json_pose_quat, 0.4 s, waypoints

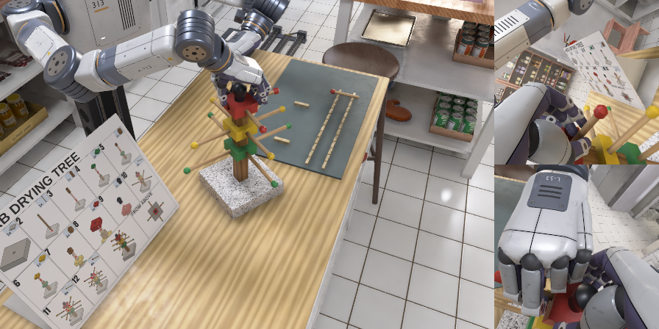R 668 -42 297, -12 5 -99, 37 93 0, 54, tips 18 9 125, 21 78 125, 4 80 126, -12 82 122, -28 88 110. L 622 -31 286, 32 -34 -88, 27 93 -26, 9, tips 17 -35 124, 24 -60 125, 5 -58 125, -10 -43 56, -22 -41 51. Base. Camera 1229 -622 882, -48 52 -70, 73 68 1
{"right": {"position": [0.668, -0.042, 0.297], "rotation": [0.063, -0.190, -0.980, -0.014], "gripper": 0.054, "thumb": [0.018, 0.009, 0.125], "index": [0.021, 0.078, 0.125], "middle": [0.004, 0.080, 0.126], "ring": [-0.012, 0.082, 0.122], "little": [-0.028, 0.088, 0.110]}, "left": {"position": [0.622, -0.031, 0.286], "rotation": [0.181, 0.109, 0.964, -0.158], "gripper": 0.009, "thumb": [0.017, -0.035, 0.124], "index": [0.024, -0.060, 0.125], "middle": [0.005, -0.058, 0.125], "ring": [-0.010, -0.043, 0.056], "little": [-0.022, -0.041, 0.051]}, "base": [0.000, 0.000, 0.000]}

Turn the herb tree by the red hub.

{"right": {"position": [0.668, -0.042, 0.298], "rotation": [0.064, -0.192, -0.979, -0.013], "gripper": 0.040, "thumb": [0.018, 0.045, 0.117], "index": [0.020, 0.058, 0.121], "middle": [0.005, 0.067, 0.122], "ring": [-0.012, 0.078, 0.121], "little": [-0.028, 0.089, 0.110]}, "left": {"position": [0.611, -0.021, 0.305], "gripper": 0.020, "thumb": [0.015, -0.030, 0.124], "index": [0.024, -0.064, 0.125], "middle": [0.006, -0.064, 0.125], "ring": [-0.010, -0.042, 0.063], "little": [-0.022, -0.039, 0.056]}}
